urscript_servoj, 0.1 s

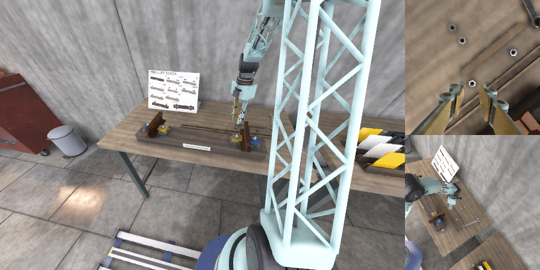R joints 24 30 107 0 44 -126, 681 -287 80, -1 1 -100, -98 -21 1, 35. Torso joints 10. Base. Head -20 42. Camera 59 182 597, 70 -25 -66, -34 -94 0
servoj([0.4154, 0.5206, 1.8667, 0.0018, 0.7699, -2.1944])
rq_move(204)
set_torso([0.010])
set_base([0.000, 0.000, 0.0000])
set_head([-0.3440, 0.7273])

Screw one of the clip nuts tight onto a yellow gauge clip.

servoj([0.4151, 0.5327, 1.8909, 0.0010, 0.7187, -2.1972])
set_base([0.000, 0.000, -0.0001])
